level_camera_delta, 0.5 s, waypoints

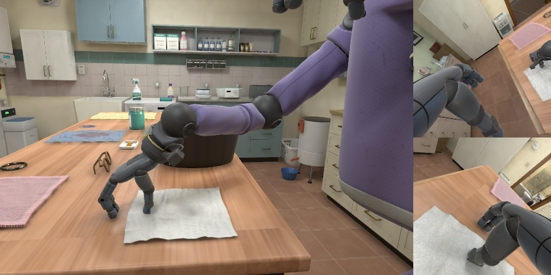R -149 260 468, -1 100 0, -99 -1 -13, 48, tips 16 8 105, 26 72 107, 7 72 107. L 127 -81 305, 0 100 0, 92 0 40, 83, tips 17 11 104, 26 -92 107, 7 -92 107. Camera 274, 0 23 97, 100 -2 0

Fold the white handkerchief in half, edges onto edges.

R501504500501500500476t500506500i500492500m500492500 L499500500
